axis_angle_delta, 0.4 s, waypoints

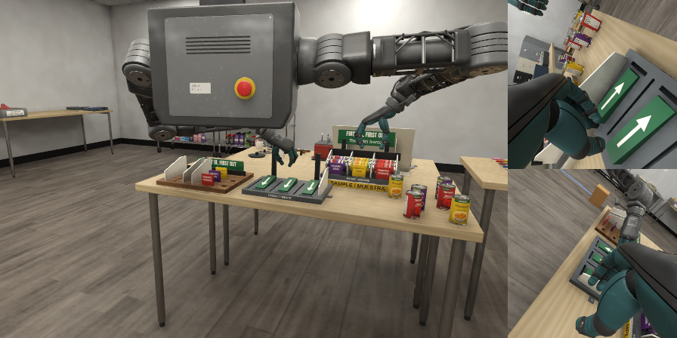R 372 -398 237, 0 0 -100, 14 99 0, 49, tips 15 15 124, 21 79 126, 4 79 125, -13 79 122. L 523 -87 126, 46 -12 -88, 20 98 -3, 20, tips 15 -29 124, 24 -64 125, 6 -64 125, -10 -40 66. Base. Camera -834 -244 431, 95 21 -24, 21 -98 0

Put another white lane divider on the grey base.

right position: 0.0 0.0 0.0; rotation: -0.93 0.34 0.11 0.1; gripper: 4.9; thumb: 0.0 0.0 0.0; index: 0.0 0.0 0.0; middle: 0.0 0.0 0.0; ring: 0.0 0.0 0.0
left position: 2.2 15.5 -0.4; rotation: 0.26 0.97 0.00 11.7; gripper: 2.0; thumb: 0.0 -0.1 0.0; index: 0.0 0.1 0.1; middle: 0.0 0.1 0.1; ring: 0.0 0.0 0.0
